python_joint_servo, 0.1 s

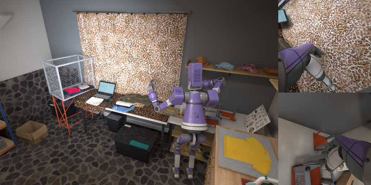R joints 144 40 -127 120 -92 104 -51, 404 -255 276, -33 -14 -93, 43 -90 -2, 24, tips 15 28 124, 24 67 125, 7 67 125, -10 44 55. L joints 45 33 34 105 68 -60 60, 560 412 458, 67 -74 -2, -74 -67 0, 96, tips 15 12 123, 21 -106 124, 4 -106 125, -13 -107 122. Torso joints 434. Base. Camera -1641 557 1340, 90 4 -43, 4 -100 1
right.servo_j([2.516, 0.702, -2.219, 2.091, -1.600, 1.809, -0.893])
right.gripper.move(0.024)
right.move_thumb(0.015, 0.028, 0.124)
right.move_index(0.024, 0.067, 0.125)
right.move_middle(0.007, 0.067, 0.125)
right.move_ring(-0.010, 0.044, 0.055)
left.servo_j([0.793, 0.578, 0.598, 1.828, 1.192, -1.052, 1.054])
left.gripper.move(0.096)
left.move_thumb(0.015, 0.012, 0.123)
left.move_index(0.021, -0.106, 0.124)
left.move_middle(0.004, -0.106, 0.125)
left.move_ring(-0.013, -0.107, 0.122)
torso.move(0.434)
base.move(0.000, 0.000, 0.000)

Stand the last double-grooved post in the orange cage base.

right.servo_j([2.584, 0.886, -2.270, 2.126, -1.861, 1.748, -1.259])
right.gripper.move(0.009)
right.move_thumb(0.017, 0.047, 0.118)
right.move_index(0.023, 0.058, 0.123)
right.move_middle(0.005, 0.056, 0.121)
left.servo_j([0.794, 0.578, 0.598, 1.830, 1.190, -1.053, 1.057])
